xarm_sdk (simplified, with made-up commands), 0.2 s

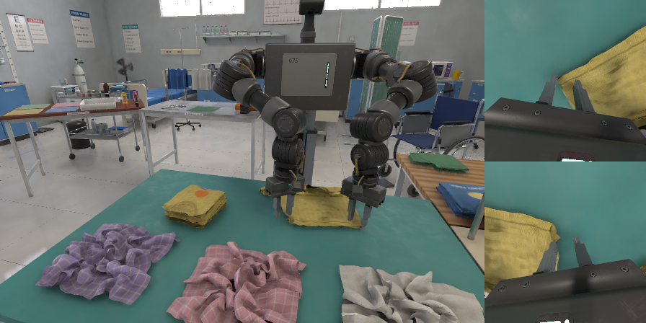R 577 -116 814, 0 0 -100, 45 -89 1, 32. L 596 108 809, 0 0 -100, -71 -71 0, 32. Base. Camera 1311 -198 1277, -93 -6 -37, -6 100 0
right.set_servo_cartesian([576.8, -115.5, 813.9, 179.7, 0.0, 27.0])
right.set_gripper_position(249)
left.set_servo_cartesian([595.7, 107.5, 808.9, -179.9, -0.1, -45.0])
left.set_gripper_position(250)
base.move(0.0, 0.0, 0.0)

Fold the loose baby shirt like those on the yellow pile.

right.set_servo_cartesian([582.5, -116.1, 808.5, 179.7, 0.0, 27.0])
left.set_servo_cartesian([595.8, 107.7, 809.0, -179.9, -0.1, -45.0])
